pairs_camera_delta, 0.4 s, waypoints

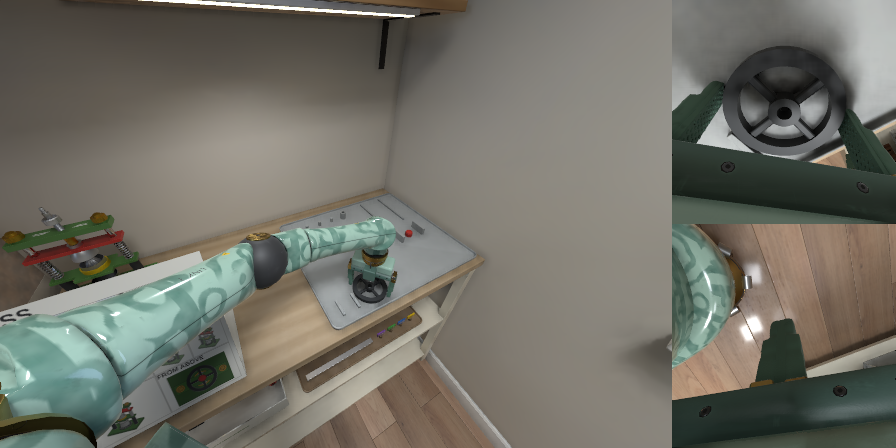R 306 814 516, 11 67 73, 91 -36 19, 0. L 102 187 685, 0 80 61, 93 23 -30, 107. Base. Head 20 38. Camera 1425, 0 -79 -61

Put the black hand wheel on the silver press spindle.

L: position x=+0 y=+0 z=+0 rotation rx=+0.2 ry=+0.2 rz=+0.2 grip=-7 | base forward=+0 left=+0 turn_left=+0.0
